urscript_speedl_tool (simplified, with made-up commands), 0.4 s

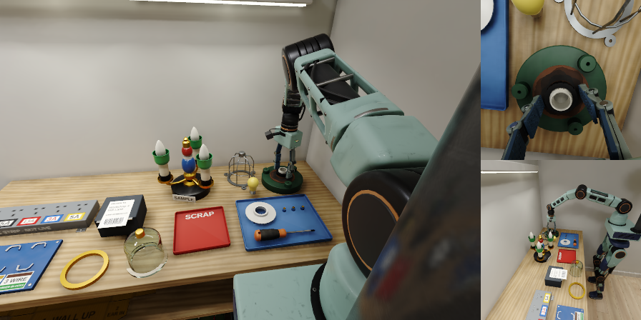R 190 514 796, 0 100 1, -52 -1 85, 66. Base. Camera 580, 1 51 86, 100 -2 0

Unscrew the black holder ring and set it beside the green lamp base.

speedl(in_tool([-0.002, 0.003, 0.000, 0.00, -0.01, 2.17]), a=5)
rq_move(134)
set_base([0.000, 0.000, 0.000])
